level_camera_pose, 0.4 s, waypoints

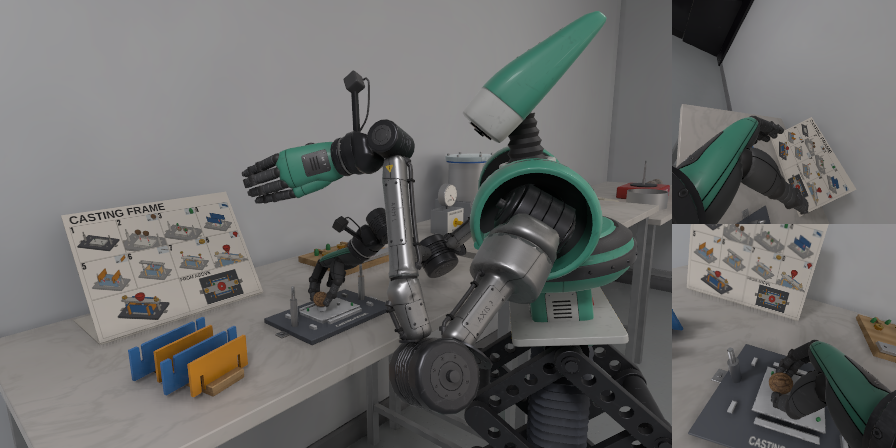R -48 401 1057, -33 91 -25, -62 -1 78, 24, tips 15 27 124, 24 66 125, 6 66 125, -10 43 56, -22 42 51. L -99 82 845, -43 23 87, 87 -14 47, 96, tips 15 12 123, 21 -106 124, 4 -106 125, -13 -107 122, -28 -104 102. Base. Camera 455, -1 21 98, 100 4 0
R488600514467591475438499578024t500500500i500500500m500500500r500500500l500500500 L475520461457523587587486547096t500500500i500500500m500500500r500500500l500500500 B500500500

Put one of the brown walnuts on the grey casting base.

R488601515467591475438499578030t500497500i500503500m500504500r500499500
